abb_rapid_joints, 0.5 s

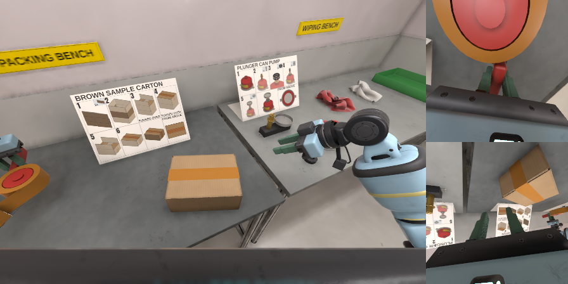R joints 34 40 -13 118 71 -84 -17, 453 -213 216, 39 59 -71, -83 55 0, 38. L joints 90 67 -96 48 96 -80 15, 433 675 122, -2 0 -100, -56 83 1, 22. Torso joints 518. Base. Head 0 45. Camera 92 1 595, 71 0 -71, 0 -100 0
T_ROB_R: MoveAbsJ [34.2,40.3,-13.0,118.4,71.1,-83.8,-17.5], vmax, fine, tool0;
T_ROB_R: g_MoveTo 38.3;
T_ROB_L: MoveAbsJ [89.9,66.8,-95.7,48.0,95.7,-79.7,14.8], vmax, fine, tool0;
T_ROB_L: g_MoveTo 21.8;
Set_torso [518.1];
Set_base [0.0,0.0,0.0];
Set_head [0.0,45.0];

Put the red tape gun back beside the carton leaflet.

T_ROB_R: MoveAbsJ [34.1,40.3,-12.9,118.4,71.1,-83.8,-17.5], vmax, fine, tool0;
T_ROB_L: MoveAbsJ [84.1,64.2,-94.7,43.4,97.9,-75.8,12.3], vmax, fine, tool0;
T_ROB_L: g_MoveTo 0.0;
Set_base [0.1,0.2,0.0];
Set_head [0.0,44.9];
